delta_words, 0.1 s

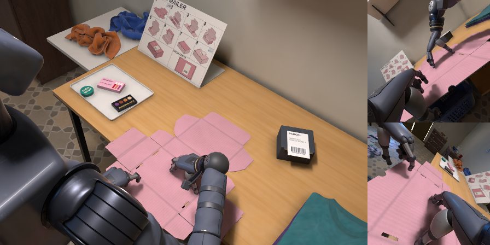R 38 957 627, -2 100 3, -68 -3 73, 96, tips 15 -13 123, 21 106 124, 4 106 125, -13 107 122, -28 104 102. L -144 953 583, 31 90 29, -66 43 -61, 45, tips 16 -5 122, 16 -86 120, 6 -44 75, -10 -40 66, -21 -39 60. Base. Camera 1752, 3 73 68, 100 -4 0

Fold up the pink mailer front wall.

R down 9 tipaway 0t500501500i500499500m500500500r500500500 L right 2 down 7 away 2 tipaway 0 close 13t500495501i500508498m500500499r500500499l500500499 B500500500
